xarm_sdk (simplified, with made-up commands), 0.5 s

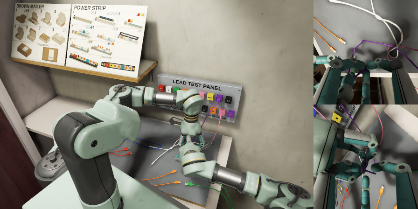R 504 91 118, 68 48 -56, -45 -33 -83, 28, tips 0 -22 133, 19 11 133, -19 11 132. L 534 96 98, -8 -6 -99, 78 61 -10, 8, tips 0 11 132, 10 -4 131, -13 -6 131. Base. Camera -78 -221 799, 65 52 -56, 60 -80 -6
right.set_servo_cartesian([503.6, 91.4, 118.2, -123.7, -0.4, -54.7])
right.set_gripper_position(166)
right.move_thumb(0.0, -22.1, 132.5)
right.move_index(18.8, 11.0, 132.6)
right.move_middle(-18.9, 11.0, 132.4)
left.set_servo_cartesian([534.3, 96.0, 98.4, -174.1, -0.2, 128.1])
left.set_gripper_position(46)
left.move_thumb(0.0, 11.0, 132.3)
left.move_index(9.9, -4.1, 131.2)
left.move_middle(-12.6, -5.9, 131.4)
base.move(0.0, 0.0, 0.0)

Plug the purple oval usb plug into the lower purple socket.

right.set_servo_cartesian([527.9, 91.4, 105.2, -124.3, -0.3, -54.9])
right.set_gripper_position(167)
right.move_thumb(0.0, -22.0, 132.5)
right.move_index(19.0, 10.5, 132.6)
right.move_middle(-18.9, 11.1, 132.4)
left.set_servo_cartesian([532.9, 95.6, 98.2, -174.5, 0.0, 128.0])
left.set_gripper_position(0)
left.move_thumb(0.0, 6.5, 128.7)
left.move_index(2.7, -1.3, 126.8)
left.move_middle(-4.6, -2.5, 126.9)
